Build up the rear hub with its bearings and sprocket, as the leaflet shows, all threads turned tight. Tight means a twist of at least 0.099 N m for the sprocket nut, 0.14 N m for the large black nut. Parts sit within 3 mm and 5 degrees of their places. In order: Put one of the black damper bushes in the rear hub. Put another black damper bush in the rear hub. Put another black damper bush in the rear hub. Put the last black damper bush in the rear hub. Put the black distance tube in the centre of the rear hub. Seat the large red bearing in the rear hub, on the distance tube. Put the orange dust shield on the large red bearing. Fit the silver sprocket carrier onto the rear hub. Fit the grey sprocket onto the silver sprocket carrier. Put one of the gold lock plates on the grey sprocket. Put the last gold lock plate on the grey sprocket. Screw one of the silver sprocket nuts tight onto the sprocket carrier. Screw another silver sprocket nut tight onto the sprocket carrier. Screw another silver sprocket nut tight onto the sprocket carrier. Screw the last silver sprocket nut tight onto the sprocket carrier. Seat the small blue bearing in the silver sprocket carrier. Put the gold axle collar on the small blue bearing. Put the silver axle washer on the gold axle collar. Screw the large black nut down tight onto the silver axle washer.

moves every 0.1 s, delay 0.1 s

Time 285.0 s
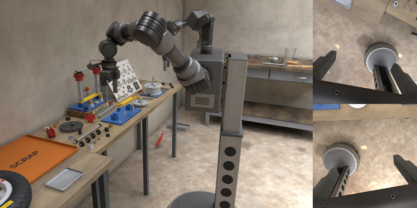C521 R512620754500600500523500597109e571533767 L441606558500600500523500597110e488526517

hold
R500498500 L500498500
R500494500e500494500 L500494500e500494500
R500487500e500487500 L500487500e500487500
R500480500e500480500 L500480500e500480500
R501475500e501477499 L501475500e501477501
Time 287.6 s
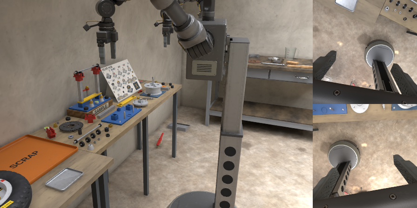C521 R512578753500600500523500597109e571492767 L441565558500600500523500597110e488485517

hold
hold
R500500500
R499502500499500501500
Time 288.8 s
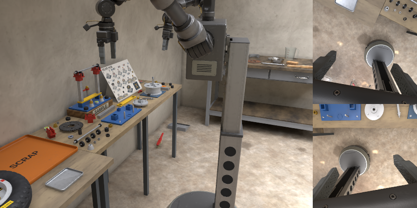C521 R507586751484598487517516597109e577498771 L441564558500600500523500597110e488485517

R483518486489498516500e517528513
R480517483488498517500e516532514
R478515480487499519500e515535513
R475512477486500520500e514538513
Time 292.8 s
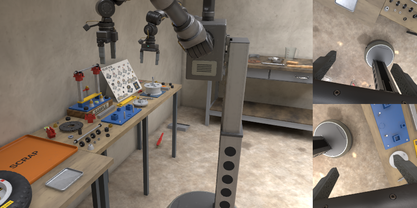C521 R481602717494599489416501554109e524517768 L441564558500600500523500597110e488485517

R507492516507503496500e501484493
R505494513506503497500e501488495
R504495510504502497500e500491495
R503497506502501498500e501493497
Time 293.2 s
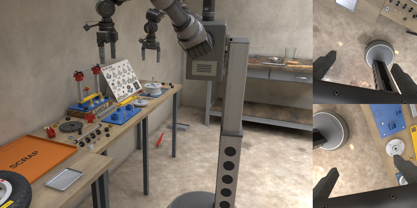C521 R484599723499600498418500558109e525511766 L441564558500600500523500597110e488485517

R502498503e500496498
R501499501501500500500
hold
hold
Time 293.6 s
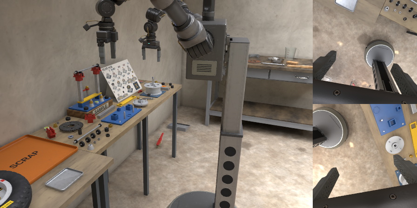C521 R484598724500600500419500558109e525509765 L441564558500600500523500597110e488484517

R505511503500500500460
R511522507500500500460
R517536511500500500460
R520543514500500500460
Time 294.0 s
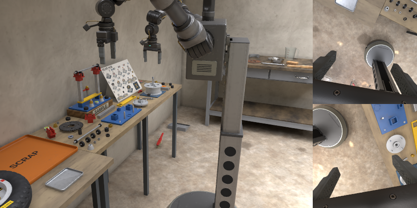C521 R487604725500600500419500558097e525512767 L441564558500600500523500597110e488485517

R523548515500500500460
R524549516500500500462
R524549515
R523548515e516541517
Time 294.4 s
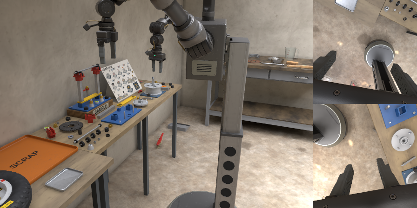C521 R495622731500600500419500558040e528524773 L441564558500600500523500597110e488485517

R523549515e519545517
R523548515e521544515
R524549515e524543513 Le499499500
R523548515e525540511
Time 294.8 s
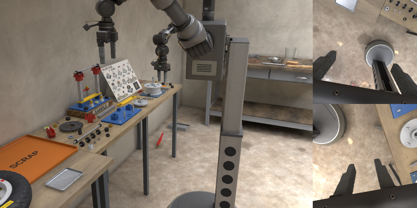C521 R504641737500600500418500558038e535541779 L441564558500600500523500597110e488484517

R523548515e524535508
R521544514e522526507
R518537512e517520504
R513527508e511514502
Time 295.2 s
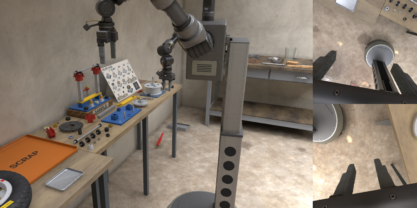C521 R513659742501600500419500558038e543555782 L441564558500600500523500597110e488485517

R507514504e506507501
R503505501e503502501
Re501499501
hold
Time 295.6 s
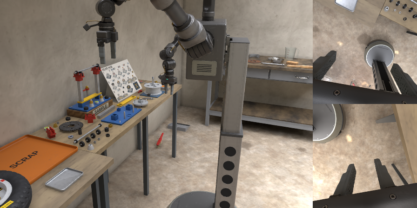C521 R516665744500600500418500558038e546558782 L441564558500600500523500597110e488485517

hold
B500500502
B501500509
B503500520
